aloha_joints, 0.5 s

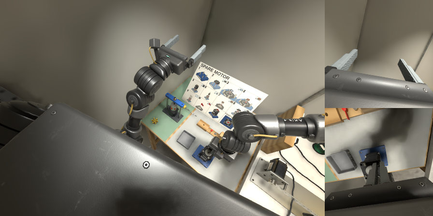R joints 80 19 -120 121 -65 -25 23, 353 -152 115, 0 1 -100, -25 -97 -1, 7. L joints 15 -2 -8 140 -14 -52 -162, 545 138 522, 93 -30 20, -32 -95 7, 110. Torso joints 928. Base. Camera 113 31 769, 48 24 -85, 44 -90 0
[0.257, -0.028, -0.148, 2.443, -0.247, -0.906, -2.828, 1.00, 1.396, 0.329, -2.088, 2.108, -1.134, -0.433, 0.408, 0.07, 0.928, 0.000, 0.000, 0.000]

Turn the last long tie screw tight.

[0.256, -0.032, -0.149, 2.444, -0.246, -0.907, -2.833, 1.00, 1.388, 0.333, -2.072, 2.109, -1.157, -0.431, 0.630, 0.00, 0.928, 0.000, 0.000, 0.000]
